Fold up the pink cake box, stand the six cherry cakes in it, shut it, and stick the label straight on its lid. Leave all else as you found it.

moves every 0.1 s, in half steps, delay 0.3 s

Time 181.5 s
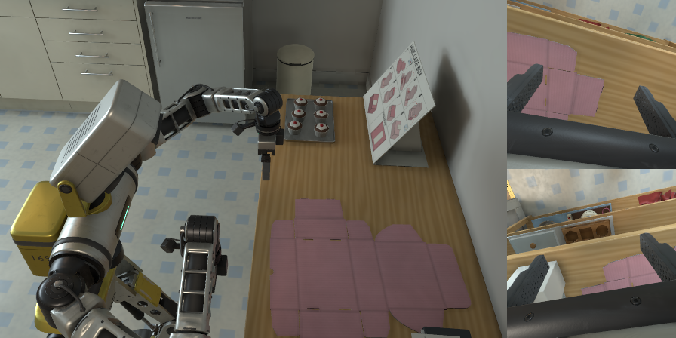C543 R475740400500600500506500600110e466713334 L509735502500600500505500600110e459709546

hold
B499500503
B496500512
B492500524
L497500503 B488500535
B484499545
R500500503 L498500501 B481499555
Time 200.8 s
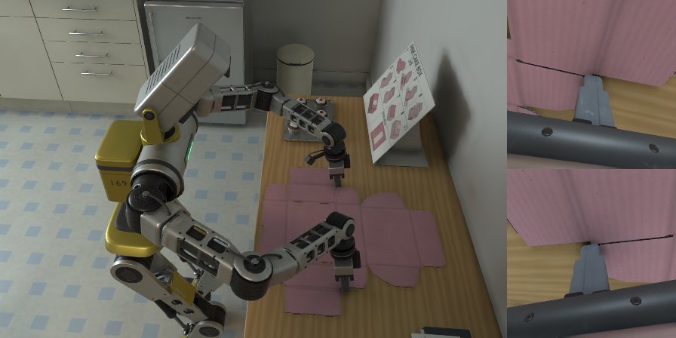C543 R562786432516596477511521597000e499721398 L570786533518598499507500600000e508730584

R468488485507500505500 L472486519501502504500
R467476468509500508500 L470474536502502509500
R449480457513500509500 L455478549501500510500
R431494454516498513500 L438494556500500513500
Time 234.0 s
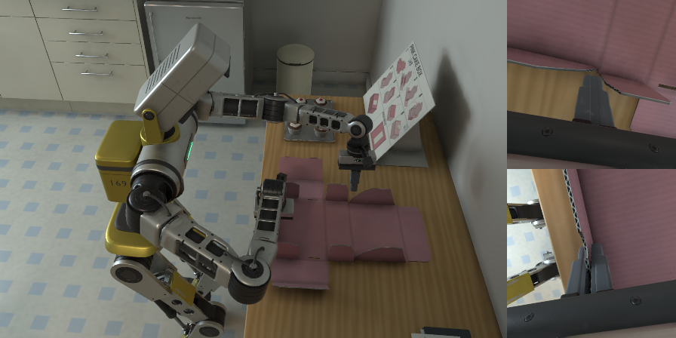C543 R515779484504595531600498492003e498723397 L579774515500597474400502506000e516730564

R497516500 L454472502499502493500
L452478502499502496500
L449486502500500497500
L444494503500500497500
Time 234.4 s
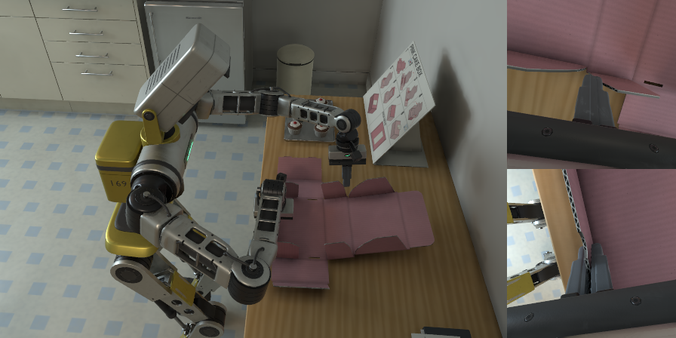C543 R515779484503595531600499493003e498724397 L572768516508596474401509505000e513730574

L444500503499502498500
L444508503500502500500
L447518503500500500500
L450524503500500500500
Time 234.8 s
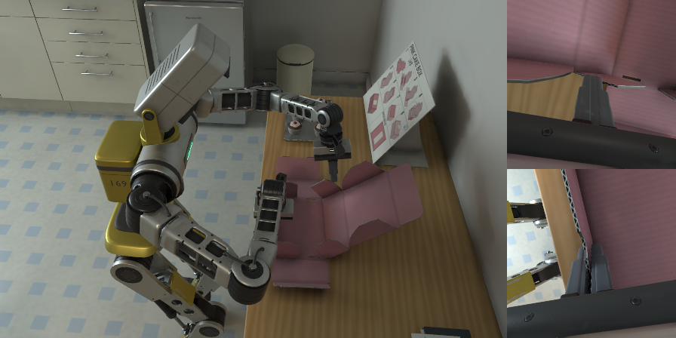C543 R515779485503595532600499493003e498724397 L561764516513596474401515505000e509732583

L456526504501500504521
L466520503502500514500
L470512505504500523540e503496497
L470504502502500524500e506492495
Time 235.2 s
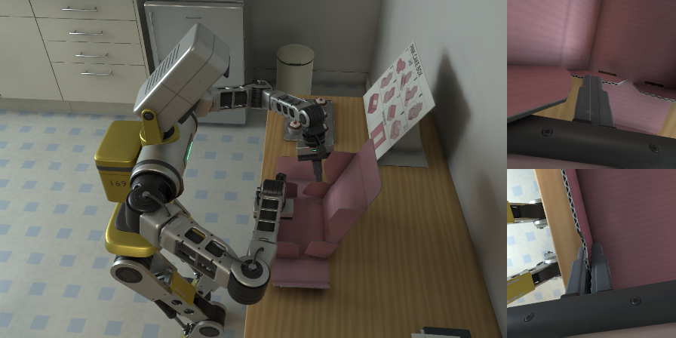C543 R515779485503595532600499493003e498724397 L550765517515595473402517506000e504734590

L470506502502500527520
L469504503502502527500
L476512502
L487524500500500497500
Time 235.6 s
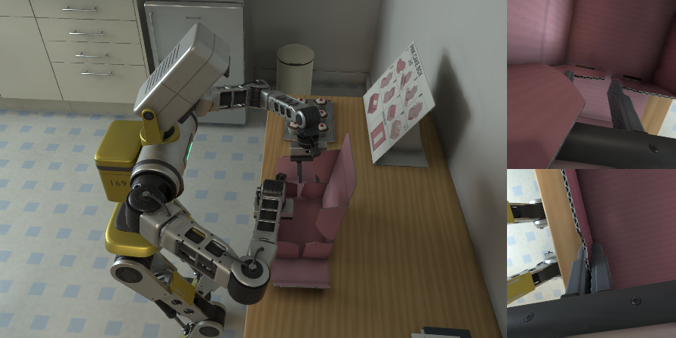C543 R515779485503595532600499493003e498724397 L542767518503597474400505506042e503734590

L496528501500500487500
L501524502
hold
hold
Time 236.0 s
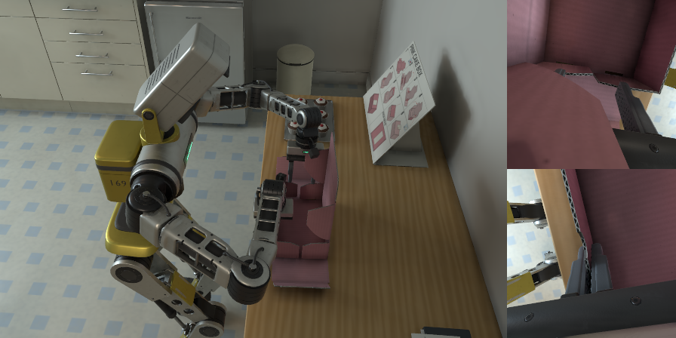C543 R515779485503595532600499493003e498724397 L537768518495596474400497506061e502735591

R499516498498504501522
hold
hold
hold
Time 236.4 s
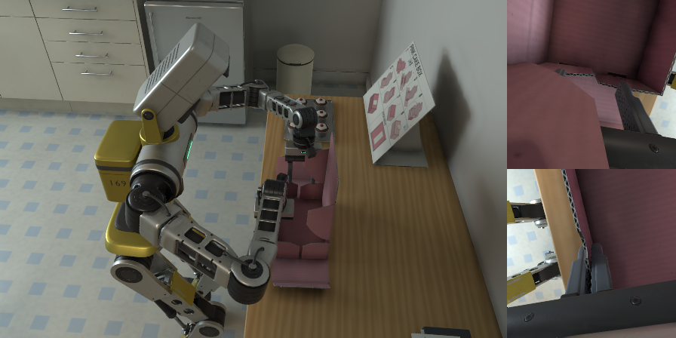C543 R515779485502595532600500494003e498724397 L537768518499596473400500506062e502735592

R502480496499500498500
R503438482500496500500
R505412475499492498500e492446475
R509416477496488495500
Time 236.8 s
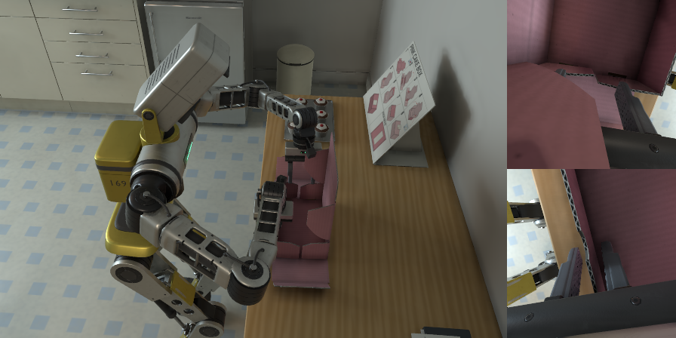C543 R514780484502595531600500492025e498725397 L538768518499596473400501506061e502735592

R515434484491484492500
R523454490487478488500
R531468497483474483500
R533474498483472483500
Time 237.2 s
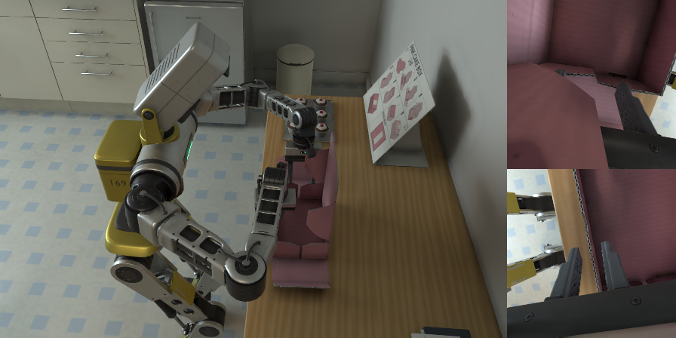C543 R516763479503596529600497499025e497715394 L538768518499596473400501506061e501735592

R533474498483472483500
R534474500481472482500
R534474500481472482500
R534474500484472482500
